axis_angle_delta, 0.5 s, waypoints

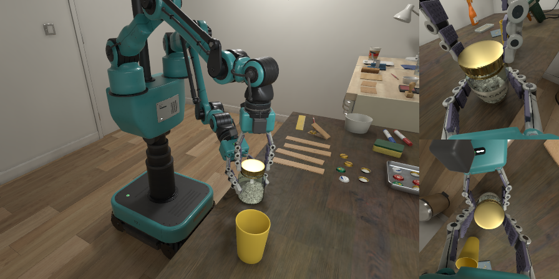R 703 -367 119, 0 0 -100, 86 52 0, 66. L 703 -366 47, 71 -57 -42, -63 -78 0, 76. Camera 903 -944 499, -45 77 -45, 86 51 0

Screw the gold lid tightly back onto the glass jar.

right position: 0.0 0.1 -0.2; rotation: 0.00 0.00 -1.00 38.6; gripper: 5.4
left position: 0.0 -0.1 0.0; rotation: 0.42 0.86 0.29 0.9; gripper: 6.4
